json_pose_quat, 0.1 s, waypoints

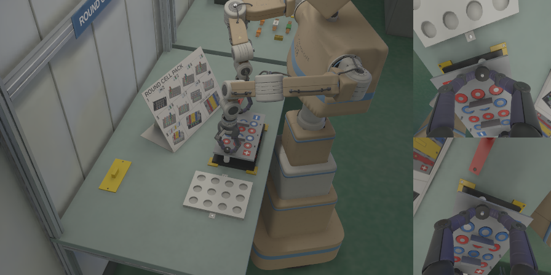R 313 -85 92, 0 0 -100, -100 9 0, 21, tips 0 -19 145, 0 19 146. L 413 144 92, 0 0 -100, 77 -64 0, 22, tips 0 20 145, 0 -18 146. Base. Camera 685 1331 1369, -11 -70 -71, -99 15 0
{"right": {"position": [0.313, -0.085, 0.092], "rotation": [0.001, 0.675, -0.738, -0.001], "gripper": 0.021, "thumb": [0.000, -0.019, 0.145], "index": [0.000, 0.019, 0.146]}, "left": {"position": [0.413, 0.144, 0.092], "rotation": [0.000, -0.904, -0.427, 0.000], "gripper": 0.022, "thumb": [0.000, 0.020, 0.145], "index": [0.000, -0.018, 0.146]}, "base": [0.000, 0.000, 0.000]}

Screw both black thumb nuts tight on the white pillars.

{"right": {"position": [0.314, -0.085, 0.093], "rotation": [0.001, 0.552, -0.834, -0.002], "gripper": 0.007, "thumb": [0.000, 0.004, 0.134], "index": [0.000, -0.015, 0.128]}, "left": {"position": [0.413, 0.145, 0.094], "rotation": [0.001, -0.904, -0.428, 0.000], "gripper": 0.007, "thumb": [0.000, -0.002, 0.135], "index": [0.000, 0.014, 0.130]}}
